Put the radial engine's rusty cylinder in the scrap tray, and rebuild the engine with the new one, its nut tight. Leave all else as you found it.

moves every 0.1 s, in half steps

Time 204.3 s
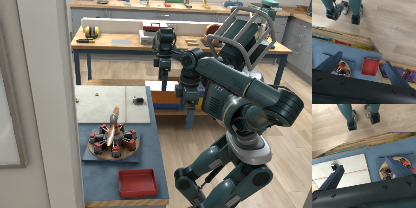C528 R513631543499600500509500400110e512608610 L532626463500600500510500400110e592589420

hold
R500496500 L500496500
R500484500e500484500 L500484500e500484500
R500468500e500468500 L500468500e500468500
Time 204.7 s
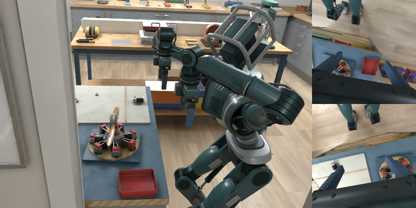C528 R513628542499600500509500400110e512607610 L532624463500600501510501400110e592588421

R500456500e500458500 L500456500e500458500
R500448500e501454498 L500448500e500454503
R500452500e501454498 L500452500e500456503
R500460500e500460500 L500460500e500460500
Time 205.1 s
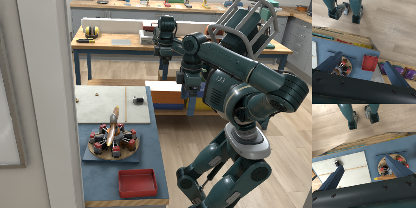C528 R513618543499600500509500400110e513597610 L532613463499600500510501400110e592578421

R500460500e500460500 L500460500e500460500
R500460500e500460500 L500462500e500460500
R500462500e500460500 L500462500e500460500
R500462500e500460500 L500460500e500460500
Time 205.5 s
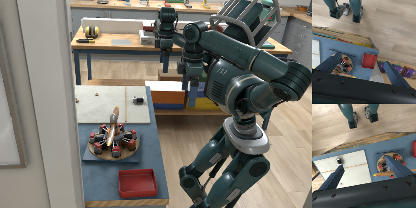C528 R513609543499600500509500400110e513588610 L532605463500600500510501400110e592570421

R500462500e500460500 L500460500e500460500
R500470500e499466502 L500470500e500464497
R500484500e498478503 L500486500e498476496
hold
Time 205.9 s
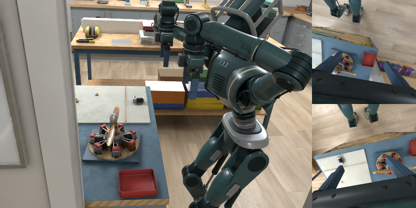C528 R513604543499600500509500400110e512581610 L532599463500600500510500400110e592562420

hold
L500498500
hold
hold
B500501501
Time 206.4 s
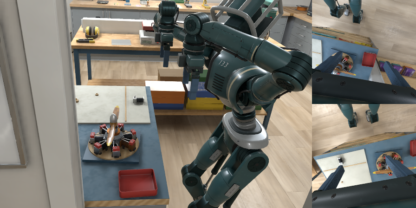C528 R513604543499600500509500400110e512581610 L532599463500600500510500400110e592562420

B501505502
B502509504
B502513507
B502517509
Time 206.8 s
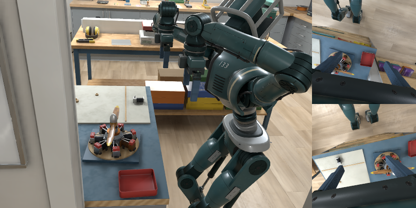C528 R513604538499600500510500401110e511581605 L533599459500600500511500401110e593562417

B503521510
B504525512
B505528514
B505530515
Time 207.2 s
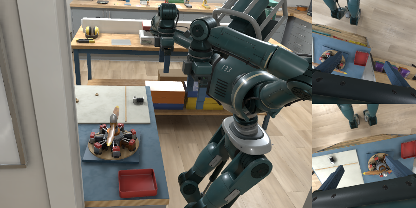C528 R513604524499600500514500401110e508581592 L535599446500600500515500401110e597562406

B505532516
B505535517
B505536518
B506537519
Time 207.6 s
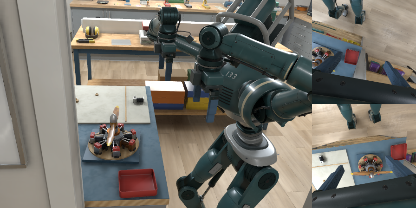C528 R513604504499600500519500402110e505581572 L540599428499600500520500402110e603562391

B506538519
B506538519
B505538519
B505537518
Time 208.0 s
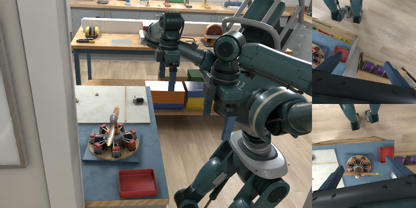C528 R515604482499600500525500403110e503581549 L546599407499600500525501403110e611562374

B505535517
B505533517
B505531516
B505528514
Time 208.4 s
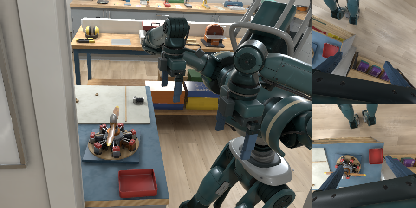C528 R517604463499600500530500405110e502581529 L552599390499600500530501405110e619562360

B504525513
B503522511
B503519509
B503515507
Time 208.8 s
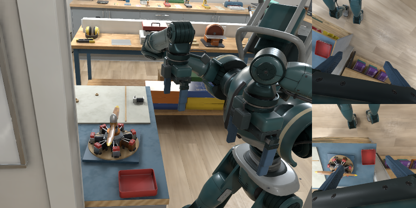C528 R520604450499600500533500406110e502581516 L557599378499600500534501406110e625562351

B502511506
B501506503
hold
hold
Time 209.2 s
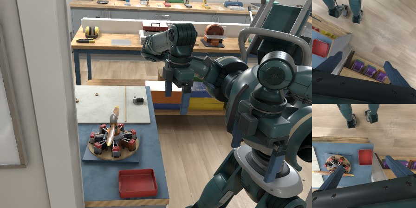C528 R520604446499600500534500406110e502581511 L558599374499600500535501406110e627562348

hold
hold
hold
E492500
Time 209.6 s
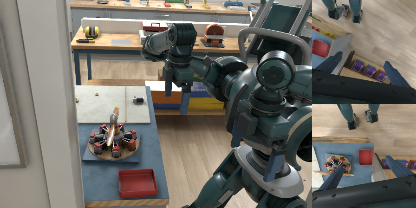C528 R520604446499600500534500406110e502581512 L558599375499600500535501406110e627562348

E470500
E439499
E406499
E379499
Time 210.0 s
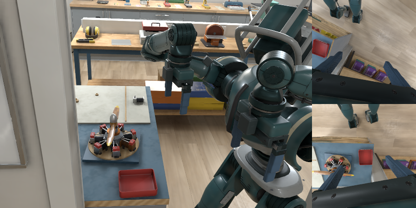C528 R520604446499600500534500406110e502581512 L558599375499600500535500406110e627562348

E361499
E354499
E358499
E374499
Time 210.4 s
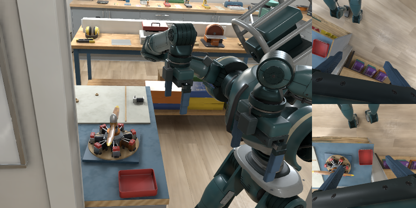C528 R520604446499600500534500406110e502581512 L558599375499600500535500406110e627562348

E400499
E434499
hold
hold
